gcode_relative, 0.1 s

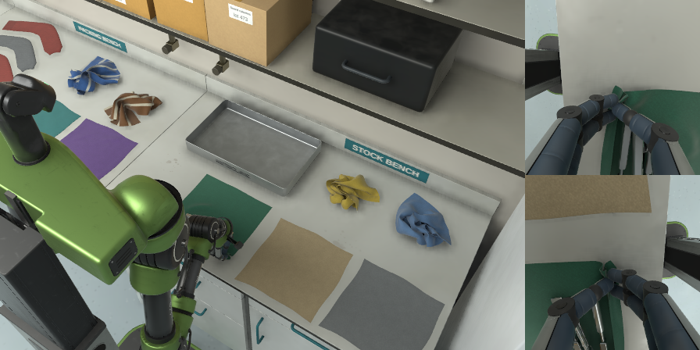R 359 -150 17, -1 0 -100, -100 0 1, 0, tips 0 -7 145, 12 3 147, -12 3 147. L 359 69 17, -2 -1 -100, 100 0 -2, 0, tips 0 8 145, 12 -1 146, -12 -1 147. Base. Camera -282 -729 1437, 53 35 -77, 54 -84 -1

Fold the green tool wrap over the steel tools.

T2 G91 G1 X-0.6 Y-0.4 Z0.0 A0.0 B0.0 C0.0 S0.4
